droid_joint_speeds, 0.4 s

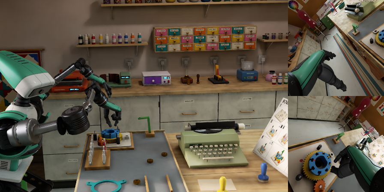R joints 116 15 -84 100 72 -79 60, 496 107 124, 1 -2 -100, 89 45 0, 4, tips 15 33 123, 16 61 125, 6 43 73, -10 40 65, -21 39 59. L joints 113 99 -63 115 94 -88 17, 418 430 200, 0 -1 -100, -100 0 0, 96, tips 15 12 123, 21 -106 124, 4 -106 125, -13 -107 122, -28 -104 102. Torso joints 169. Base. Camera 527 -1712 701, 7 97 -23, 100 -8 -2

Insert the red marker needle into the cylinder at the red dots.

[-0.30, 0.93, 0.37, 0.39, 0.90, 0.32, -1.97, 0.90, 0.000, 0.002, 0.001, 0.000, 0.000, 0.000, 0.000, 0.000, 0.004, 0.000, 0.000, 0.004, -0.002, 0.001, 0.004, 0.01, -0.01, 0.01, 0.00, 0.00, -0.01, 0.00, 0.00, 0.000, 0.000, 0.000, 0.000, 0.000, 0.000, 0.000, 0.000, 0.000, 0.000, 0.000, 0.000, 0.000, 0.000, 0.000, -0.003, 0.000, 0.000, 0.000]
